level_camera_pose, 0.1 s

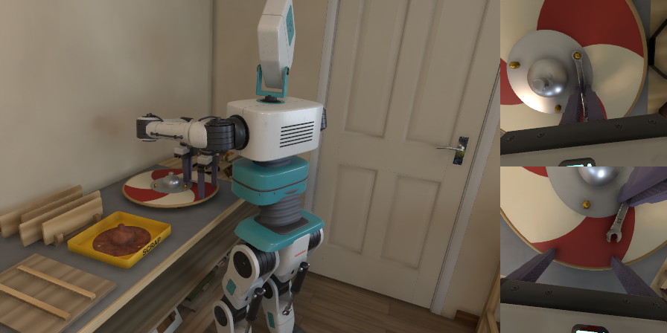R -151 646 1433, 0 100 0, 30 0 95, 128. L -257 640 1530, 0 100 1, 45 -1 89, 12. Base. Camera 684, 2 35 94, 100 -5 0
R462661608500600500530500595128 L436660633500600501545499589012 B500500500

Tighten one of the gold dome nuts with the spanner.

R462667608500600500530500595128 L436659634500600500539500592000
